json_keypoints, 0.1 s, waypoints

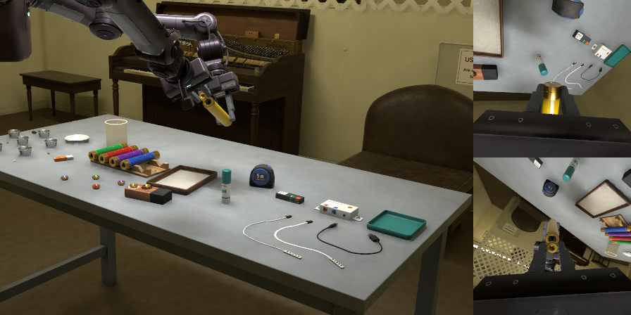R 539 -50 313, 55 66 -51, -81 28 -51, 20. L 638 71 221, 8 -54 -84, 84 -42 35, 29. Camera 204 -1439 578, 28 91 -29, 96 -29 3
{"right": {"points": [473.4, -129.3, 374.2, 555.8, -55.9, 322.9, 522.9, -44.6, 302.3]}, "left": {"points": [628.0, 135.3, 321.5, 658.5, 60.3, 229.6, 617.7, 80.8, 212.4]}}

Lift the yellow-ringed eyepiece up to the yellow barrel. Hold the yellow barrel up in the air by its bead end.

{"right": {"points": [477.4, -124.2, 368.7, 551.9, -48.0, 312.5, 535.3, -42.3, 302.0]}, "left": {"points": [628.7, 134.3, 322.1, 647.3, 65.1, 225.2, 630.2, 73.7, 218.0]}}
